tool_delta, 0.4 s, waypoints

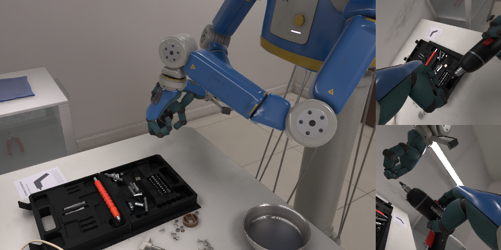R -78 445 927, -81 55 -22, -53 -84 -14, 38, tips 15 19 124, 21 72 125, 4 72 125. L -36 450 773, 41 90 12, 87 -43 25, 5, tips 18 -32 106, 18 -62 108, 6 -43 74. Base. Camera 620, 0 48 88, 100 0 0

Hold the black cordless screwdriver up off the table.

R508503500497501499485t502529492i500482495m500491497 L499500500500500500501t500500500i500500500m500500500 B500500500
